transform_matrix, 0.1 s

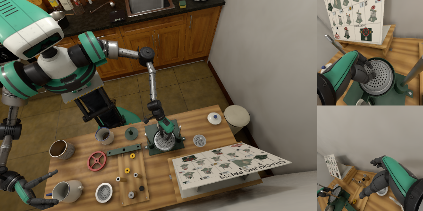R 589 -217 1104, 16 89 -43, 98 -18 1, 96, tips 15 -12 123, 21 106 124, 4 106 125, -13 107 122, -28 104 102. L 599 318 902, 18 -29 -94, -90 -43 -4, 7, tips 16 -31 125, 16 -60 126, 6 -45 63, -10 -43 56, -22 -42 51. Base. Camera 850 209 1762, -47 19 -86, 51 86 -9
right matrix: 0.070 0.984 0.163 0.589 0.422 -0.177 0.889 -0.217 0.904 0.007 -0.427 1.104; gripper: 0.096; thumb: 0.015 -0.012 0.123; index: 0.021 0.106 0.124; middle: 0.004 0.106 0.125; ring: -0.013 0.107 0.122; little: -0.028 0.104 0.102
left matrix: 0.394 -0.902 0.178 0.599 -0.855 -0.430 -0.290 0.318 0.338 -0.037 -0.940 0.902; gripper: 0.007; thumb: 0.016 -0.031 0.125; index: 0.016 -0.060 0.126; middle: 0.006 -0.045 0.063; ring: -0.010 -0.043 0.056; little: -0.022 -0.042 0.051
base: 0.000 0.000 0.000

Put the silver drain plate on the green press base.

right matrix: 0.070 0.984 0.163 0.589 0.421 -0.177 0.889 -0.218 0.904 0.006 -0.427 1.104
left matrix: 0.383 -0.907 0.173 0.583 -0.858 -0.419 -0.297 0.307 0.342 -0.035 -0.939 0.919; gripper: 0.018; thumb: 0.016 -0.021 0.125; index: 0.016 -0.071 0.126; middle: 0.006 -0.044 0.067; ring: -0.010 -0.043 0.060; little: -0.022 -0.040 0.054
